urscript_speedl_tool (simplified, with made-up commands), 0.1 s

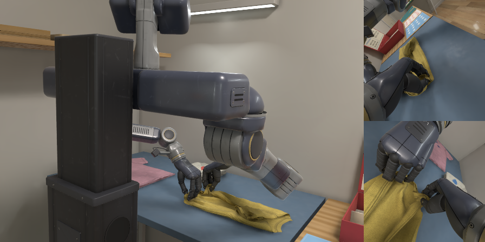R 136 460 1185, 0 100 0, -79 0 61, 0, tips 17 49 120, 24 60 125, 4 58 124, -12 54 121, -28 55 109. L 40 458 1105, 3 100 -2, -80 4 61, 0, tips 17 -46 121, 24 -58 126, 4 -57 125, -12 -53 122, -27 -55 110. Base. Camera 484, 1 16 99, 100 -4 0

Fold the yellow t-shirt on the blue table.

right: speedl(in_tool([-0.003, -0.002, -0.044, -0.12, 0.00, 0.00]), a=5)
right: rq_move(255)
right: set_thumb([0.000, 0.000, 0.000])
right: set_index([0.000, 0.000, 0.000])
right: set_middle([0.000, 0.000, 0.000])
right: set_ring([0.000, 0.000, 0.000])
right: set_little([0.000, 0.000, 0.000])
left: speedl(in_tool([0.001, -0.013, -0.048, -0.10, 0.05, 0.00]), a=5)
left: rq_move(254)
left: set_thumb([0.000, 0.000, 0.000])
left: set_index([0.007, 0.012, -0.004])
left: set_middle([-0.004, 0.014, -0.013])
left: set_ring([0.000, 0.000, 0.000])
left: set_little([0.000, 0.000, 0.000])
set_base([0.000, 0.000, 0.00])
